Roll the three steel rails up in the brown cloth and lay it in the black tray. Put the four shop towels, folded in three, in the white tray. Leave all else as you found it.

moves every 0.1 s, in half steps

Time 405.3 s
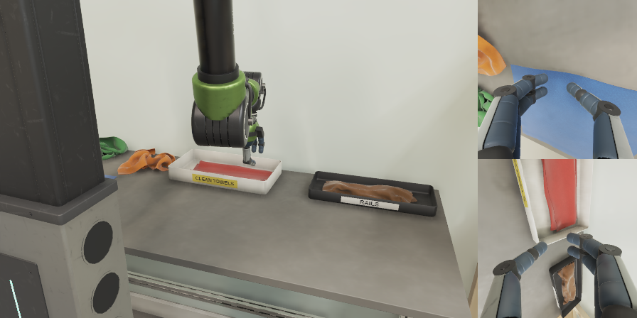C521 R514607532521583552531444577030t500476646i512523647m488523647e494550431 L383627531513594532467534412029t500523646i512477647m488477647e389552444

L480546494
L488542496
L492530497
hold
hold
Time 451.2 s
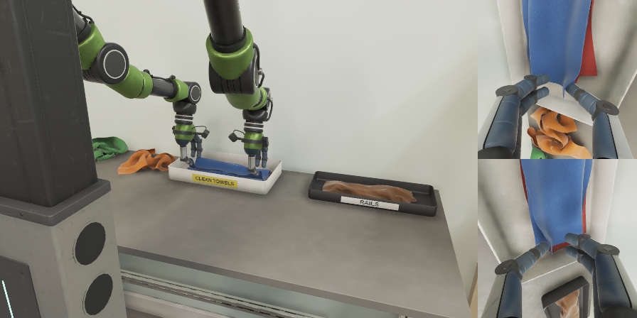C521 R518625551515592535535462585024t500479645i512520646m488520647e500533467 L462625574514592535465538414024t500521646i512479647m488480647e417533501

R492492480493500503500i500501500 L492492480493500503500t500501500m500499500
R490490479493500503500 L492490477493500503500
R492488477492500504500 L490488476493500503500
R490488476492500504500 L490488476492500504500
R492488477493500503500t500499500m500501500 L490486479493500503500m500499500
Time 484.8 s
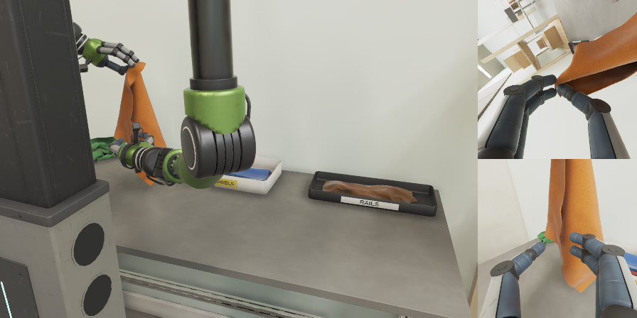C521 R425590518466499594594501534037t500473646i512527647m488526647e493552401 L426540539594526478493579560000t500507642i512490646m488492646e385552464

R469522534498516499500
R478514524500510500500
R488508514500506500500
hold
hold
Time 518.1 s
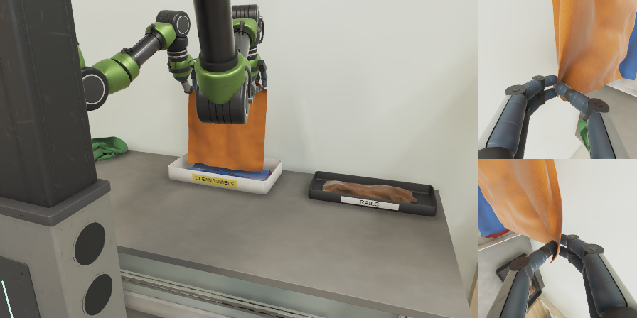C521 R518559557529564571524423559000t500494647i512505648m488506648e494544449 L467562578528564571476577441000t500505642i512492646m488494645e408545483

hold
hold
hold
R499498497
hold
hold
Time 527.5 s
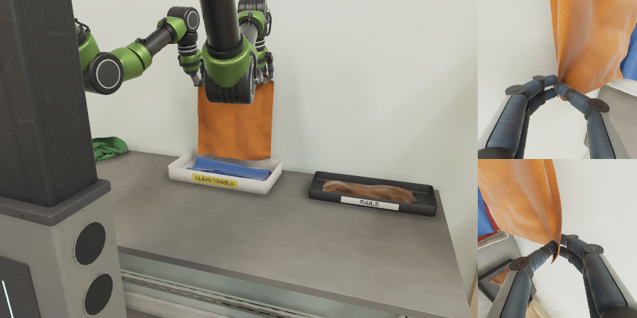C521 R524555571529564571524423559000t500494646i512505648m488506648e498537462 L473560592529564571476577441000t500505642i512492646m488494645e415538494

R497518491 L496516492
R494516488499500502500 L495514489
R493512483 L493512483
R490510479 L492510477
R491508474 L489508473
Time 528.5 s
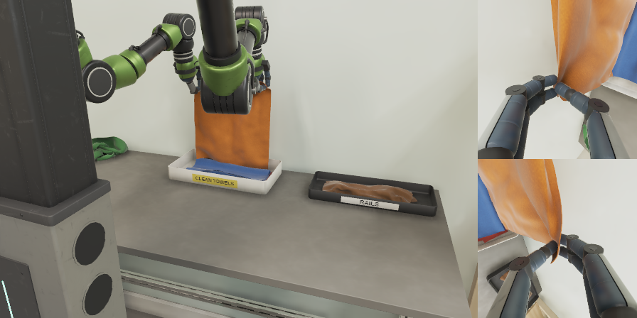C521 R521560565529564571524423560000t500494646i512505648m488506648e496541456 L471564585529564571476577441000t500505642i512492646m488494645e411542489

R490508476497500501500 L490506476497500501500
R492506477 L490506476
R490506476 L489506478
R492506477 L489506478
R492506477 L490506479
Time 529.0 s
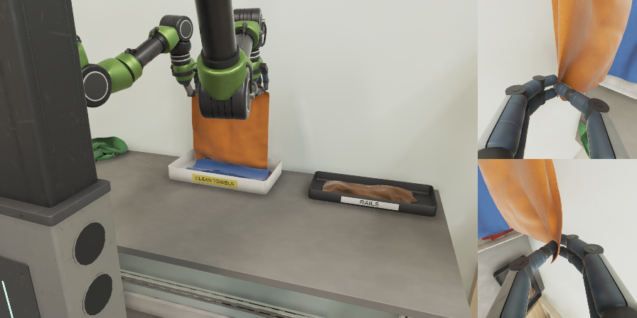C521 R520562560529565570525424560000t500494646i512505648m488506648e495543452 L469566581529565570475576440000t500505642i512492646m488494645e409543486

R492506480 L490504479
R492506480 L492504480499500502500
R494506481 L492504480
R495502487
hold
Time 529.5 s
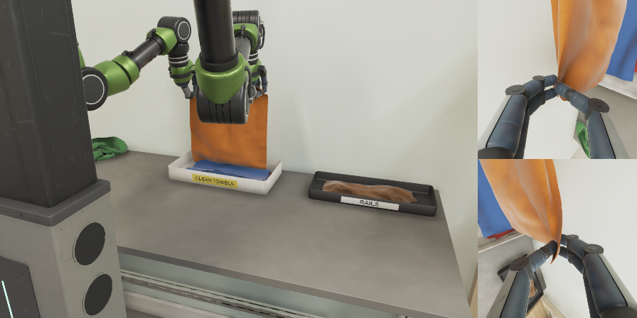C521 R518563557529565570525424560000t500494646i512505648m488506648e494544449 L468567578529566570475575439000t500505642i512492646m488494645e408545483

hold
R498500496
hold
hold
hold
R499498497
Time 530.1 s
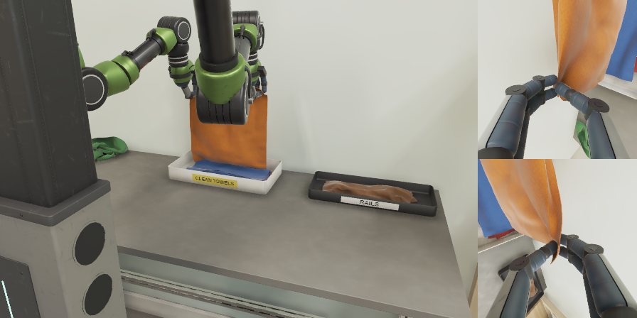C521 R518563557529565570525424560000t500494646i512505648m488506648e494544449 L468567578529566570475575439000t500505642i512492646m488494645e408545483

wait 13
R497502493 L497502493
R495506489 L495506489
R494510484 L494508484
R493512483 L493510483
R492514480 L492512480
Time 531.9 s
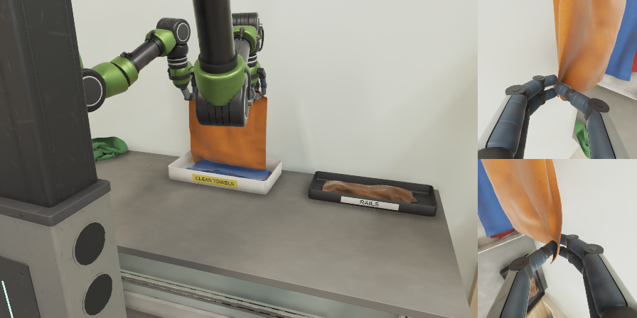C521 R518564555529565570525424561000t500494646i512505648m488506648e494545447 L467568576529566570475575439000t500505642i512492646m488494645e407546481

R492516480 L490514479
R492518477499500502500 L490516479
R492518477 L492518477
R492520477497500501500 L490520476500498500500
R490524476 L490520476
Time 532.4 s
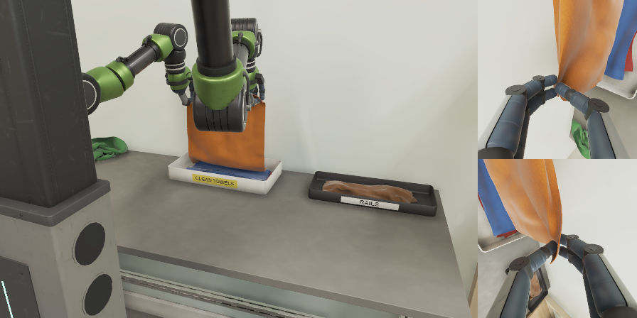C521 R516568552528566570525425561000t500494646i512505648m488506648e493547443 L466572572529566570475575439000t500505642i512492646m488494645e405547478

R490524476 L490522476498498499500
R490524476 L489522478
R492526477499500502500 L490522479497500501500
R490526479 L490522479
R492526480497500501500 L490524479
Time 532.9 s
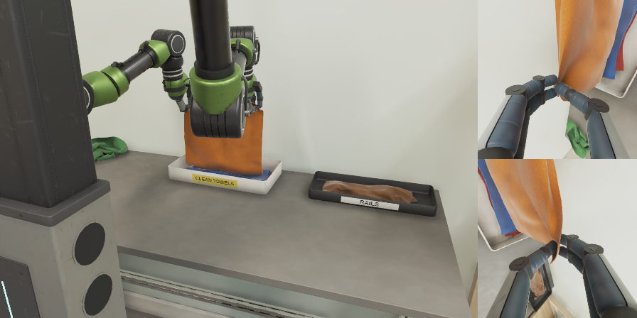C521 R514573548528567569525425562000t500494646i512505648m488506648e492548438 L464576568528567569475575438000t500505642i512492646m488494645e402549474

R492526480497500501500 L492522480497500501500
R493524483496500502500 L492522480497500501500
R493522483496500502500 L493522483496500502500
R494522484 L494520484
R494522484497500501500 L495518487496500502500
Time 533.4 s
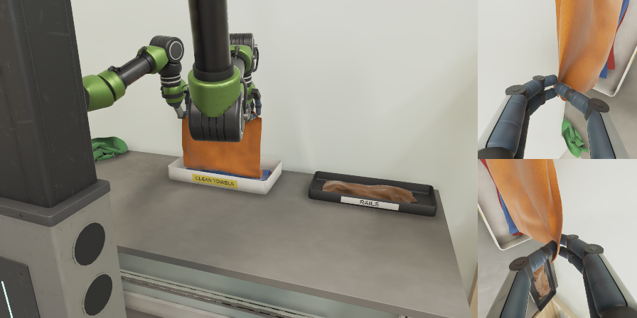C521 R513578544527569567526427563000t500494646i512505648m488506648e492549435 L462581565527568568475573437000t500505642i512492646m488494645e400549471

R495520487497500501500 L495516487
R495516489497500501500 L495516489
R497510493
hold
L498502496
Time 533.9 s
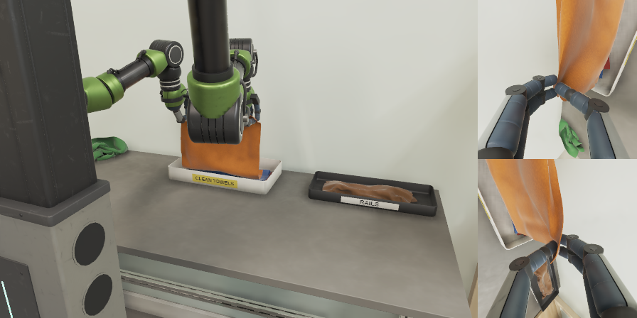C521 R512581543527570566526428564000t500494646i512505648m488506648e491550433 L462584564527569567474572436000t500505642i512492646m488494645e400550470

R499500497
hold
hold
hold
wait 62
R499502497 L498502499
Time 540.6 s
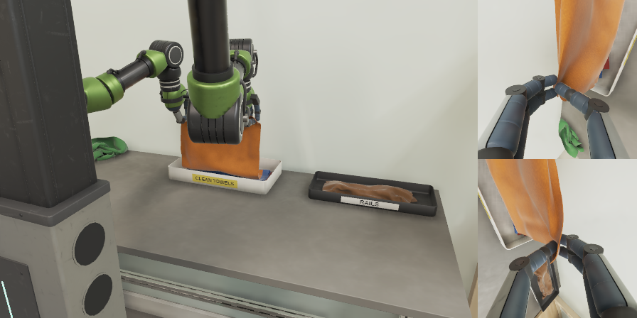C521 R512581543527570566526428565000t500494646i512505648m488506648e491550433 L462584563527569567474572436000t500505642i512492646m488494645e399550470

R498506499 L498504499497500501500
R498510499499500502500 L498508499
R498512499 L498510499497502501500
R498512499 L498512499497502501500
R500514500497500501500 L499512502
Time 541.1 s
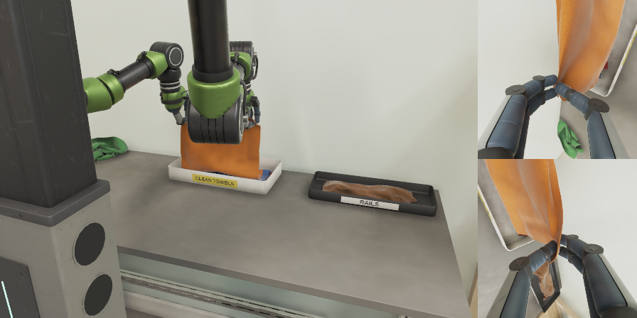C521 R512583543527570566527429565000t500494646i512505648m488506648e491550433 L462586563527570566474571435000t500505642i512492646m488494645e400550470

R499516502 L501512503497500501500
R501516503497500501500 L501514506
R503518507497500501500 L502516508496500502500
R505518511 L504518512
R507520515497500501500 L506518516
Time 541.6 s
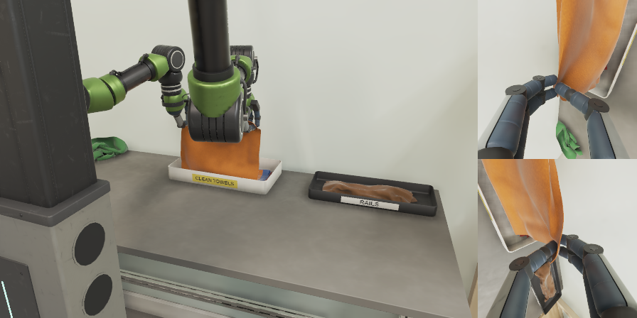C521 R513587544526572565527430566000t500494646i512505648m488506648e492549435 L462589565527572564473570433000t500505642i512492646m488494645e401549472

R509522518496500502500 L508520520496500502500
R510524521 L508520523
R512522525496500502500 L512520525496500502500
R511524527 L511522527
R511524527496500502500 L511522527496500502500
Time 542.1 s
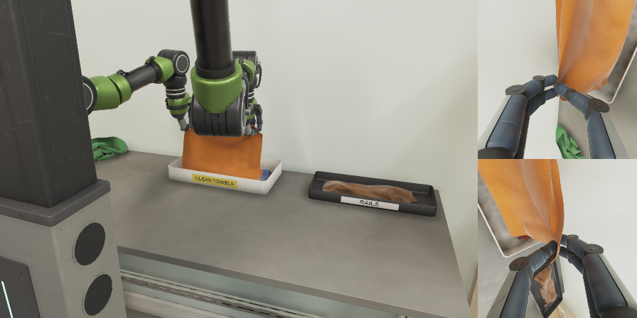C521 R514591548526573563528432568000t500494646i512505648m488506648e493548440 L464593569526573563472568432000t500505642i512492646m488494645e404548477

R511524527 L511522527
R510524524496500502500 L510524524496500502500
R510524524 L510524524496500502500
R510526524494500501500 L510524524494500501500
R512526525 L510524524
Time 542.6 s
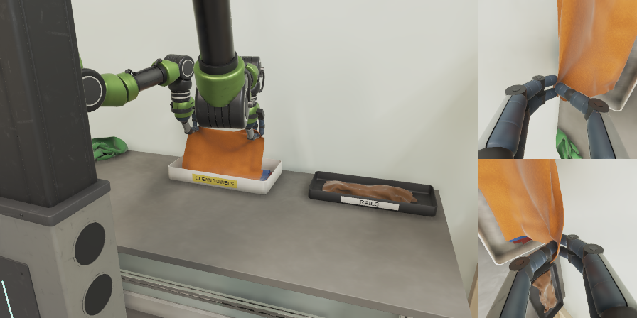C521 R517597554525575561529434569000t500494646i512505648m488506648e494545446 L466598575525575561471566430000t500505642i512492646m488494645e407545483

R512526525494500501500 L510524524494500501500
R512526525496500502500 L509524526
R510524524496500502500 L509524526496500502500
R510524524496500502500 L510522524496500502500
R510522524496500502500 L510520524496500502500
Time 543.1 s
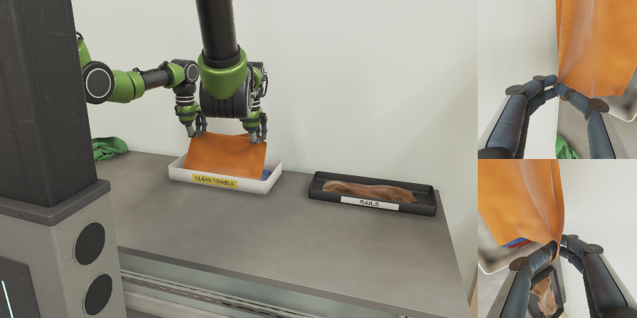C521 R519602559524577559529437572000t500494646i512505648m488506648e496542453 L468603580524577558471563428000t500505642i512492646m488494645e411542489

R510518524496500502500 L510516521496500502500
R510516521496500502500 L510514521
R510512521 L510512521497500501500
R508512520497500501500 L508508520497500501500
R508510520497500501500 L508508520497500501500
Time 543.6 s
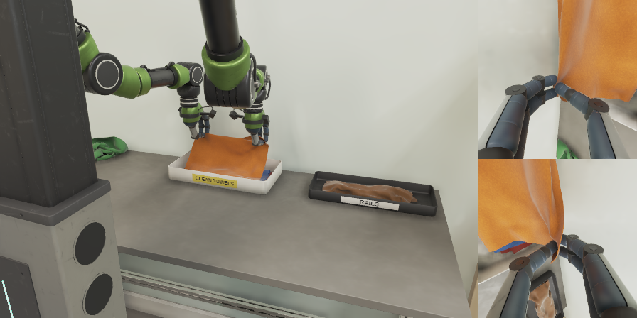C521 R521606564523579557530439573000t500494646i512505648m488506648e498538460 L470606585523579557470561427000t500505642i512492646m488494645e415538495

R509508518 L506506519497500501500
R507508515497500501500 L504508515
R505508511497500501500 L505508511497500501500
R503510507496500502500 L501510506496500502500
R502512504 L501510503
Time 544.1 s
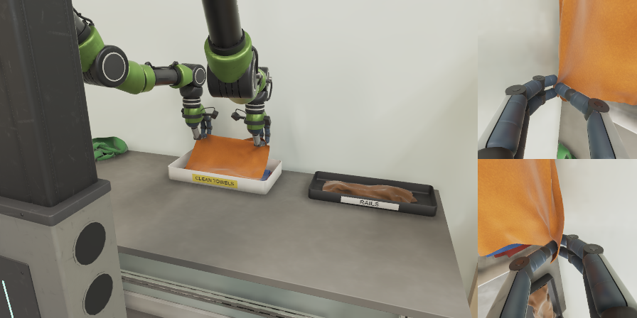C521 R522608567523580555530440574000t500494646i512505648m488506648e499534466 L472608588523580555470560426000t500505642i512492646m488494645e417534499

R502514501496500502500 L499512502496500502500
R500516500 L500514500
R500514500497500501500 L500514500497500501500
R500512500497500501500 L500512500497500501500
R499510497 L498510499
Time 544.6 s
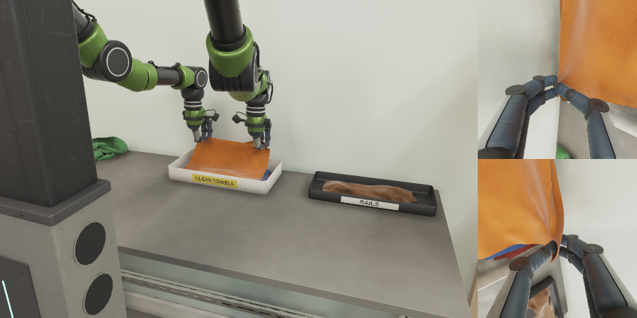C521 R522611568522582554531442575000t500494646i512505648m488506648e500532469 L472611589522582553469558424000t500505642i512492646m488494645e419532502

R499504497
hold
hold
hold
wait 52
R499502497 L499502497
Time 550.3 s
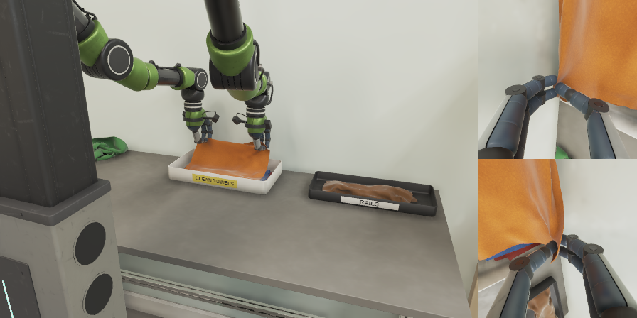C521 R522612568522582553531443576000t500494646i512505648m488506648e500531470 L472612589522582553469557424000t500505642i512492646m488494645e419531503

R499506497499500502500 L499506497499500502500
R499510497 L498510496
R501514496497500501500 L498512496
R499516494497498501500 L496514495497500501500
R497518493496498502500 L496514495496500502500
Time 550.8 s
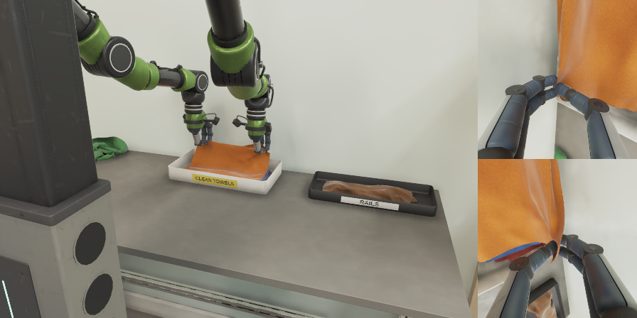C521 R523614568521583552531444576000t500494646i512505648m488506648e500530471 L472614588521583552469556424000t500505642i512492646m488494645e420530504

R495516489496500502500 L495516489
R494516484493500503500 L493516485495500504500
R493518478 L490518479493500503500
R490518476493500503500 L488518475493500503500
R488518472493500503500 L488518472493500503500
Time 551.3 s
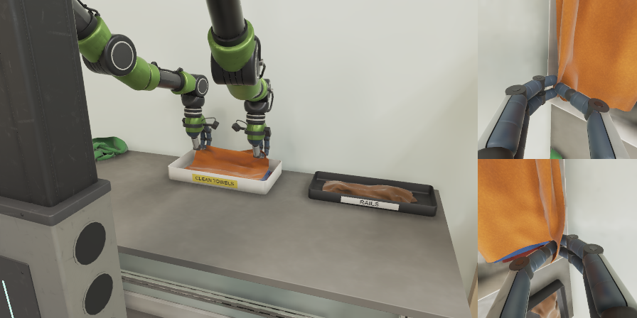C521 R521618565520585549532447579000t500494646i512505648m488506648e500529472 L471619586520585549468553421000t500505642i512492646m488494645e421529505

R488516472493500503500 L486516471493500503500
R487514469493500503500 L488512472493500503500
R487512469493500503500 L487512469493500503500
R488512468493500503500 L487512469493500503500
R488510468493500503500 L487512466493500503500
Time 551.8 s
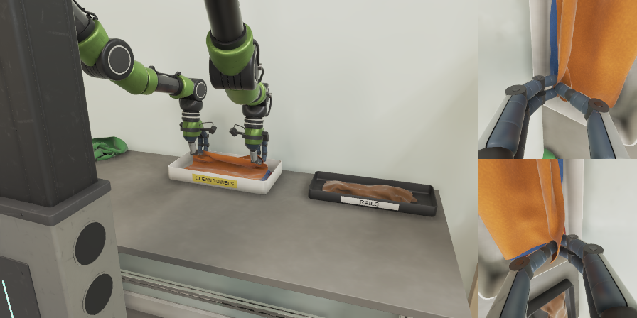C521 R519622560518587545533452581000t500494646i512505648m488506648e500531470 L468622580518588545467548419000t500505642i512492646m488494645e420531503

R488510468493500503500 L487510469494500501500
R489508470 L487508469494500501500
R489508470494500501500 L486508471493500503500
R488508472494500501500 L488506472
R489506473494500501500 L489506473496500502500
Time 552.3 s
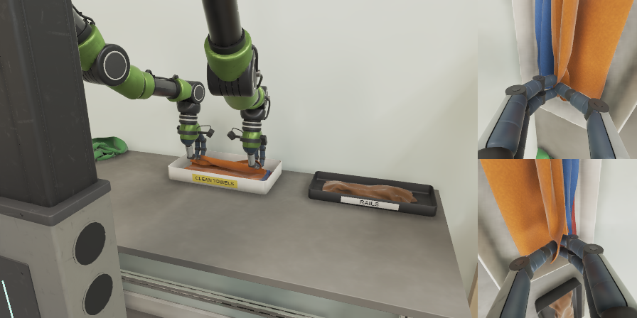C521 R517624554517589542533455583000t500494646i512505648m488506648e499534466 L466624575517589541466545417000t500505642i512492646m488494645e418534500

R489506473496500502500 L488506475496500502500
R490504476496500502500 L490504476496500502500
R492502480496500502500 L492502480496500502500
R494502484 L493502483
hold
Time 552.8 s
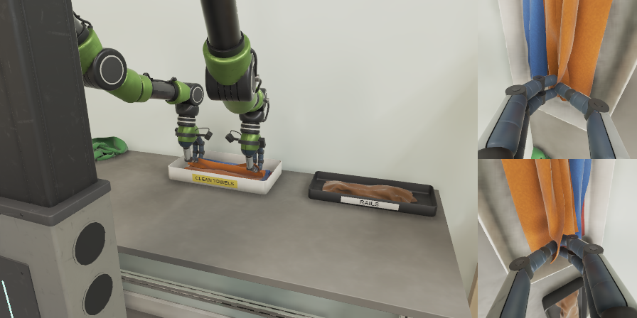C521 R515625551516591539534458584000t500494646i512505648m488506648e498536464 L465625571516591539465542416000t500505642i512492646m488494645e416536497

hold
hold
L498498499
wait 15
R498500496497500501500 L494498488497500501500
R497500493493500503500 L492498480493500503500
